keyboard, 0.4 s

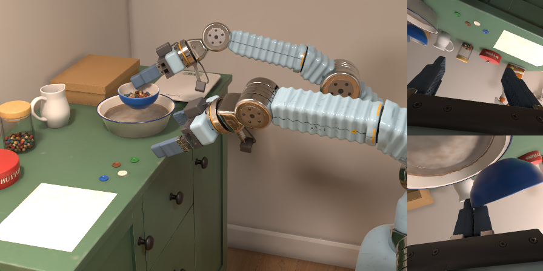R -171 586 1533, -88 46 -8, 1 -16 -99, 6. L -74 573 1201, -74 48 46, -38 26 -89, 94. Camera 717, -1 43 90, 100 1 0

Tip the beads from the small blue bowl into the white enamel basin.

R> r8 w81 i10 e6 j2 x6
